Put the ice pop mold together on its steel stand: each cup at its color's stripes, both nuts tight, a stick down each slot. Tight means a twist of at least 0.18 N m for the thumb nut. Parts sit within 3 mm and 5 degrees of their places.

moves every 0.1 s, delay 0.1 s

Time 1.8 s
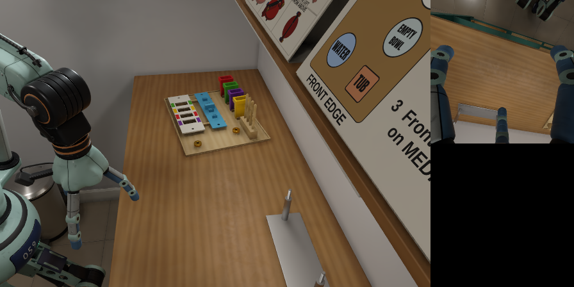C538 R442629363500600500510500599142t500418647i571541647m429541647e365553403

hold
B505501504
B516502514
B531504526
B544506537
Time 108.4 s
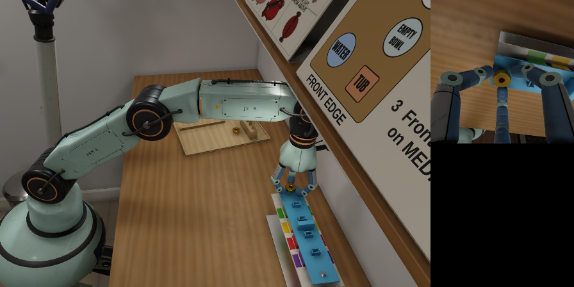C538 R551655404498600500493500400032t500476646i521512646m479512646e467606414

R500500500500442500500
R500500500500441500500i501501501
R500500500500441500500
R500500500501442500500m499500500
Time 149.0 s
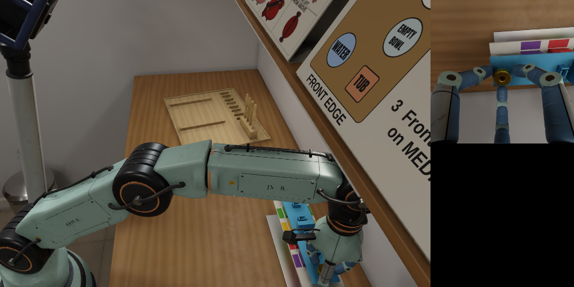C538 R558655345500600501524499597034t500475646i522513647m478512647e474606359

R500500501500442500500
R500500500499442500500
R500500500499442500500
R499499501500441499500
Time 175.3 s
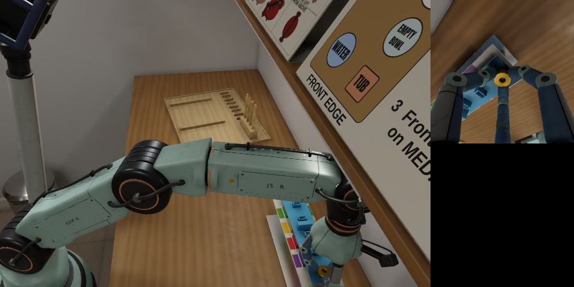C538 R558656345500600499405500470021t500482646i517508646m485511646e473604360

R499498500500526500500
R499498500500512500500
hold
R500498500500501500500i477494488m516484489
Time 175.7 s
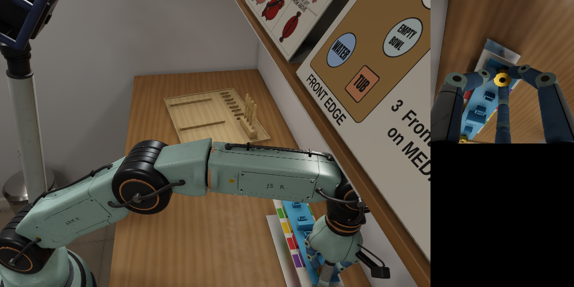C538 R558656345500600500400500493021t500482646i517508646m485511646e473604360

hold
hold
R499499500499500500500t500508496i488497495m509491495
R499498500499495500500t500499500i500499500m501500500
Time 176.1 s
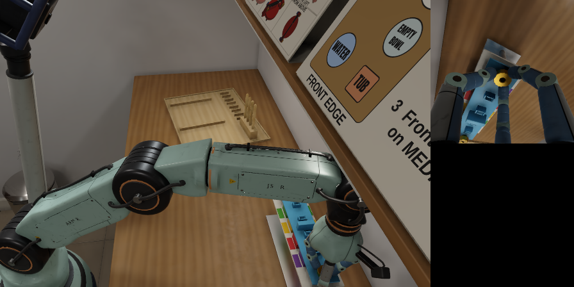C538 R558656345500600499400500493021t500482646i517508646m485511646e473604360

R500498500500475500500t500498500i502501500m498501500
R500499499500455500500t500496500i503502500m496502500
R499500499500445500500
R500500500500443501500
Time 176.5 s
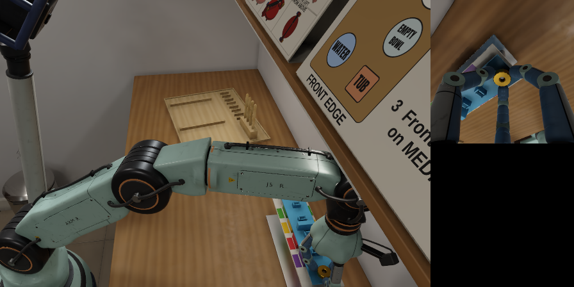C538 R558656345501600499421500439029t500477646i520510646m481513646e472604360

R500500500500443501500i501501500
R500500500500443500500t500499500i501501500m499500500
R499500500500444500500i501502500m498499500
R500500500500444501500t500499500
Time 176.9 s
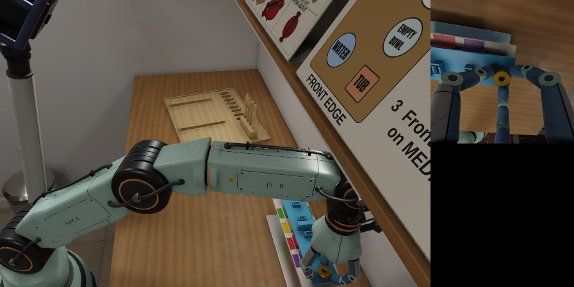C538 R558656345501600499495499400031t500476646i521511646m480513646e472604360

R501500500500443501500
R500500500500443500500
R499500500500444500500
R499500500500447500500
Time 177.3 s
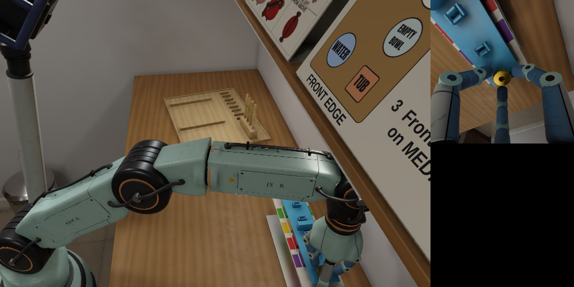C538 R558656345501600499573499431033t500476646i521512646m479512646e472604360

R500500500500467501500
R500499500500488501500
R501500500
hold
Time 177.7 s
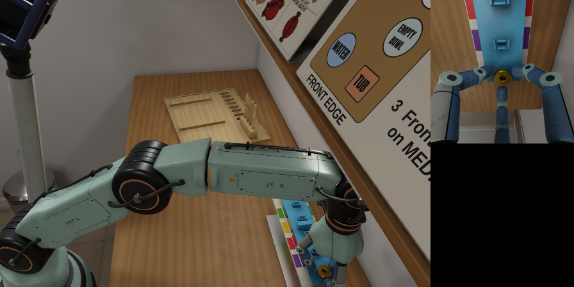C538 R558656345500600499590500456033t500476646i521512646m479512646e473604360

hold
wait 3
R500501500
hold
hold
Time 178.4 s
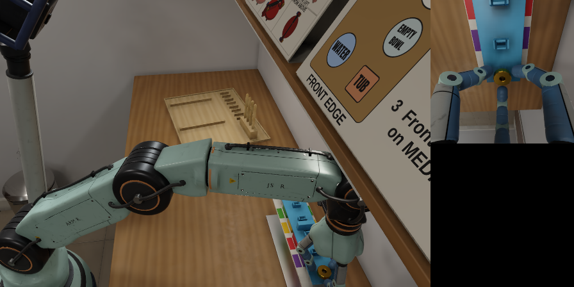C538 R558656345500600499590500456033t500476646i521512646m479512646e473605360

hold
R499500500500501500500t500504500i496498500m504498500
R499500501501502499500
R500500501501502499500i496498500
R500500500500504500500t500504500i496497500m504498500
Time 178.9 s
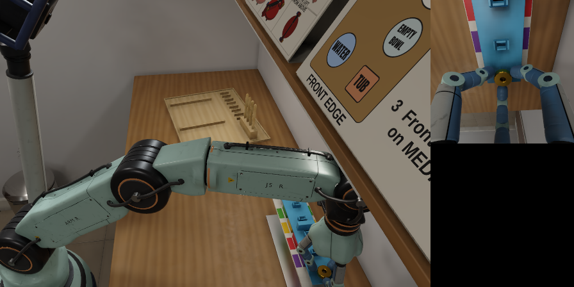C538 R558656346501600500589499454026t500479646i519511647m481511647e472604360

R500501500500511501500i500499500m499500500
R500500500500518500500t500499500i498499499m501499499
R500500500500520500500t500505497i490495495m509494495
R500500500500518500500t500511494i481491490m517490491
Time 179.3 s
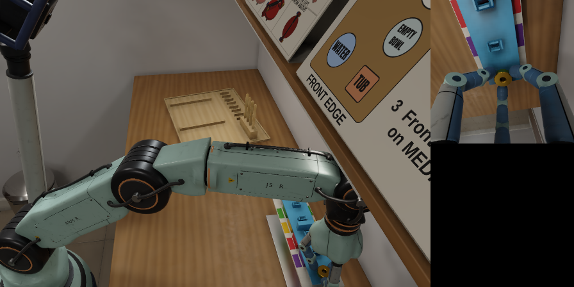C538 R558656346500600500578499437026t500480646i519510647m482511646e472604360

R500500500500511500500t500508496i486493493m512492494
R500500500t500509497i485494493m513491494
Rt500510496i482493491m515490492
Rt500512495i480492490m517489491
R500500500500502500500t500515493i477490487m520487488
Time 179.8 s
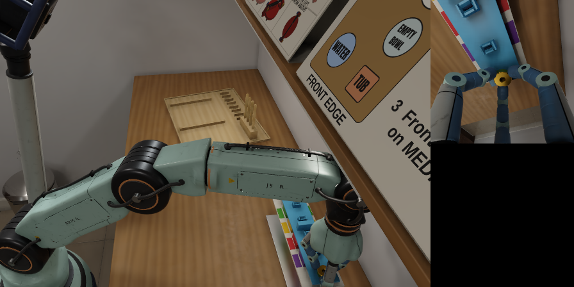C538 R558656345500600500569500428022t500482645i518508646m484510646e473604360

R500500500500512500500
R500500500500520500500i477491488
R500500500500515500500m518485488
Ri475494487
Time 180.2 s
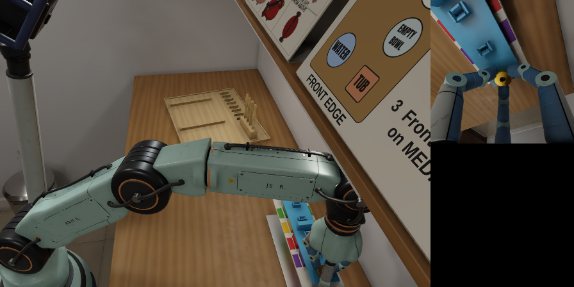C538 R557656345500600500554500416021t500482645i519506646m486512645e473604360

Ri474495487m515483489
hold
Rt500511495i482493491m512487492
Rt500504499i493499498m504495498
R501499500t500499500i501500500m499501500
Rt500497500i502502500m497502500
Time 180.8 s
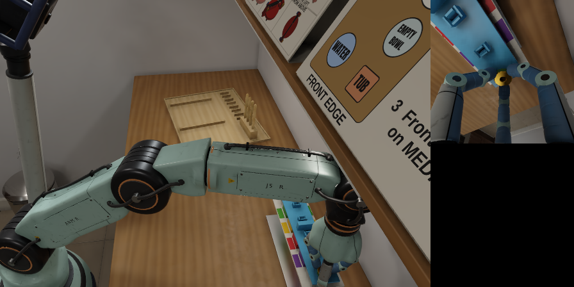C538 R557656345500600500553500415022t500482646i520505646m486512646e473604360

Rt500495500i504503500m496502500
Rt500492500i505507500m492502500
Ri503506500
Ri501505500m494500500
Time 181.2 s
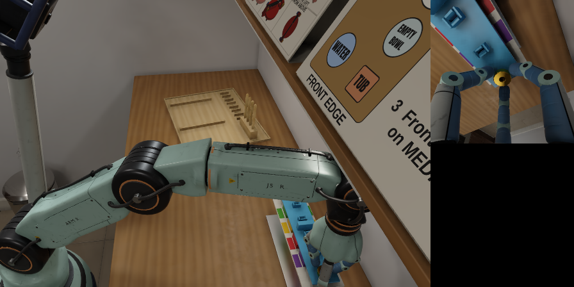C538 R558656345500600500553500415034t500474646i524510646m480515646e473604360

hold
Ri500502500
Rm499500501
R500500500500499500500
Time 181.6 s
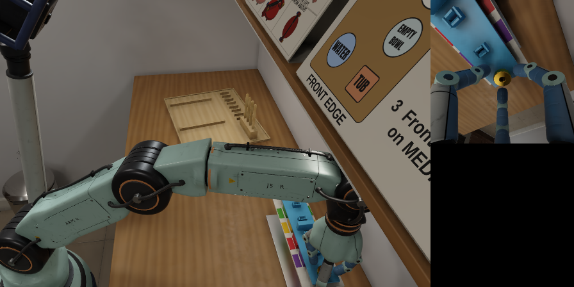C538 R558656345500600500552500415040t500472646i524513646m476514646e473604360

R500500500500496500500
R500500500500484500500
R500500500500471500500
R500500500500466500500
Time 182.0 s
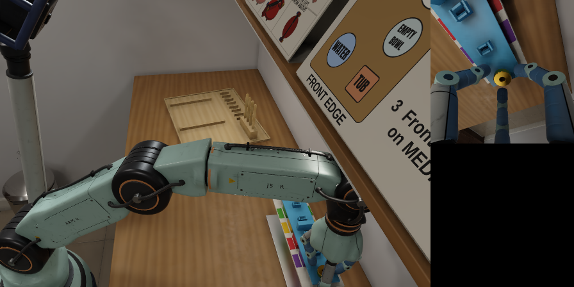C538 R558656345500600500566500425040t500472646i524514646m475515647e473604360

R501500500500467500500
R501500500500479500500
hold
hold
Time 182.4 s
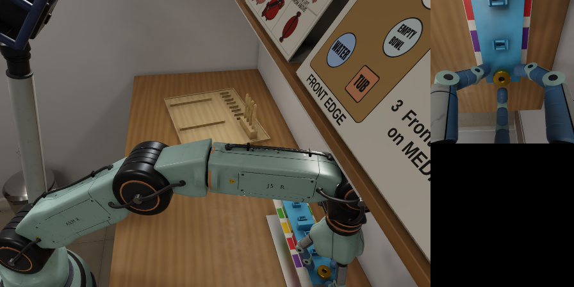C538 R558656345500600500590500456040t500472646i524514646m475515647e473605360

hold
R499500501500501500500t500504501i496498501m505497500
R499501501500502500500
R499500500499503500500t500504500i496498500m505497500
R500500500499504500500t500506500i495497500m505497500
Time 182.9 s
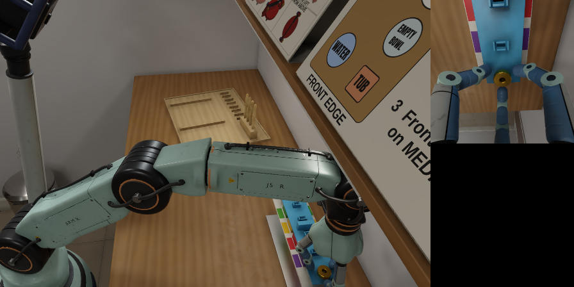C538 R558656346500600499589500454033t500475647i522513647m479512647e473604360

R500500500500511500500t500506500i495497500m505497500
R500500500500518500500t500505500i495497500m505497500
R500500500500520500500t500505500i499499500m500499500
R500500500500518500500t500504498i493497497m506496497
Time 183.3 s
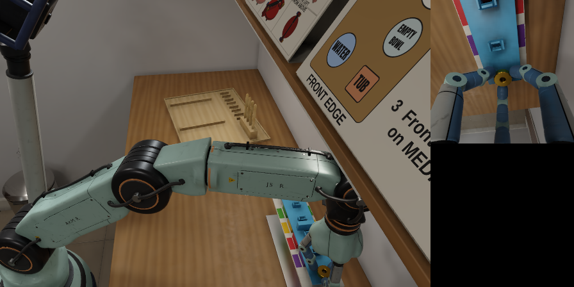C538 R558656346500600499578499438025t500480647i519510648m482511648e473604360

R500500500500511500500t500510495i484493492m514490492
Rt500516491i477488486m522486486
R500500500t500517491i476488485m523486485
Ri476489486m522486486
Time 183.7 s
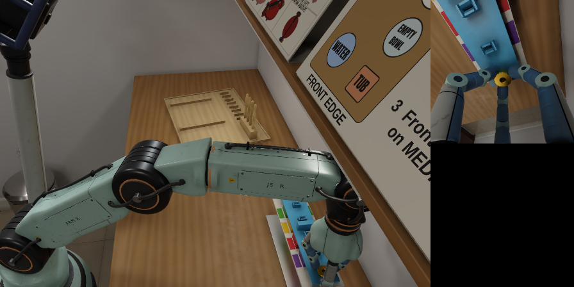C538 R558656346500600499569499428021t500482646i517508646m484510646e473604360

R500499500500502500500
R500499500500512500500
R500499500500520500500
R500499500500515499500
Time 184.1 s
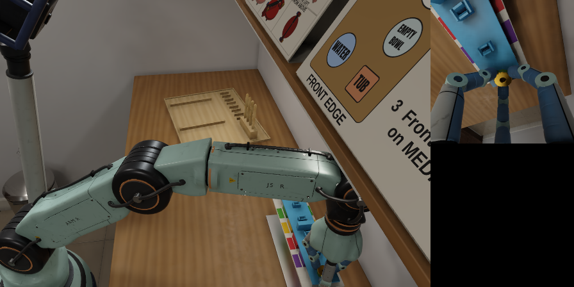C538 R558656346500600499557499418021t500482646i518507646m486512646e473605360

Ri475493487m519483487
R500499500500501500500
Ri473495486m518482487
hold
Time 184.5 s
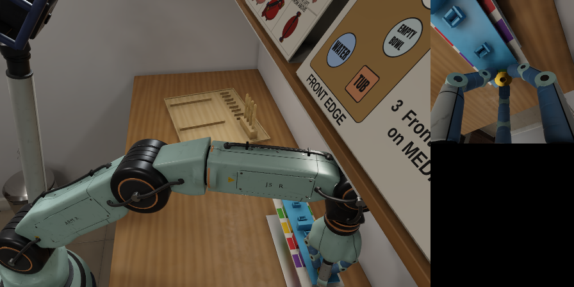C538 R558656346500600499553499415021t500482646i519507646m486512646e472604360

Rt500512494i481493490m515488491
Rt500504498i493498497m505495497
Rt500499500i501500500m499501500
Rt500497500i502502500m497502500
Rt500495500i504503500m496502500
Rt500491500i505506500m491502500
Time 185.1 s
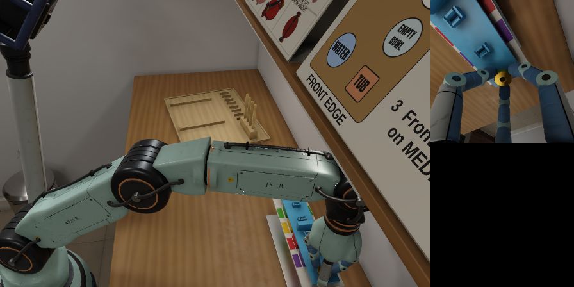C538 R558656346500600499553499415026t500480646i521507647m484514646e472604360

Rt500493500i504506500m492501500
Ri502504500m494500500
Ri500502500
hold
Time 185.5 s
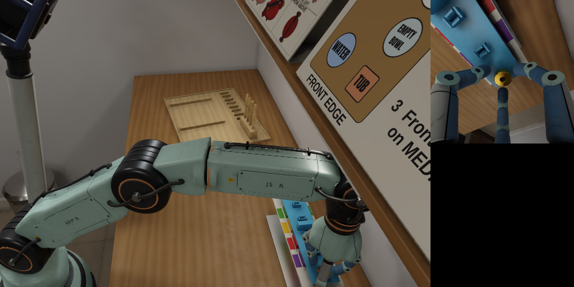C538 R558656346500600499552499415040t500472646i525513647m476515646e473604360

hold
R500500500500499500500
R501500500500496500500
R501500500500484500500
R500500500500471500500
